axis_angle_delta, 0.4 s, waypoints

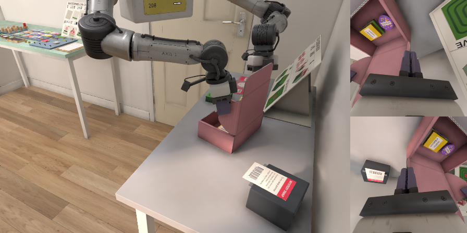R 615 -98 972, 16 21 -97, -80 60 0, 2. L 545 146 972, 24 -9 -97, 36 93 0, 2. Base. Camera 1073 -552 1352, -72 44 -54, 52 85 0

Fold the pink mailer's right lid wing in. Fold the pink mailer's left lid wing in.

right position: -1.1 1.2 0.0; rotation: 0.00 -0.01 -1.00 17.9; gripper: 0.0
left position: -0.4 -1.5 0.0; rotation: 0.00 0.00 1.00 17.4; gripper: 0.0
base: 0.0 0.0 0.0
